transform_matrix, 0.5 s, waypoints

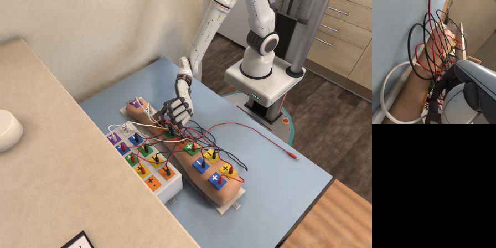R 701 23 91, 96 -5 -26, 8 99 10, 0, tips 24 52 155, 26 79 157, 9 62 96, -15 59 84, -31 57 75. Base. Camera 1013 553 860, -39 -48 -79, -74 67 -3
matrix: -0.253 0.082 0.964 0.701 0.118 0.992 -0.053 0.023 -0.960 0.100 -0.260 0.091; gripper: 0.000; thumb: 0.024 0.052 0.155; index: 0.026 0.079 0.157; middle: 0.009 0.062 0.096; ring: -0.015 0.059 0.084; little: -0.031 0.057 0.075
base: 0.000 0.000 0.000

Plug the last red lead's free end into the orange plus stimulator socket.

matrix: -0.183 -0.173 0.968 0.632 -0.218 0.967 0.131 0.085 -0.959 -0.187 -0.214 0.130; gripper: 0.009; thumb: 0.024 0.045 0.154; index: 0.024 0.088 0.157; middle: 0.009 0.062 0.105; ring: -0.014 0.057 0.094; little: -0.030 0.056 0.083
